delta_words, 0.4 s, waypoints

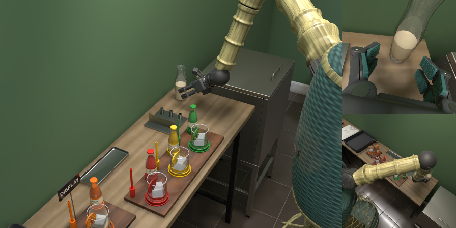R 86 1031 1691, -54 64 55, 71 0 71, 84. Base. Camera 1946, 0 57 82, 100 0 0

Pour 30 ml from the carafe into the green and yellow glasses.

R left 34 down 9 away 42 ccw 1 tipright 1 open 1 B500500500
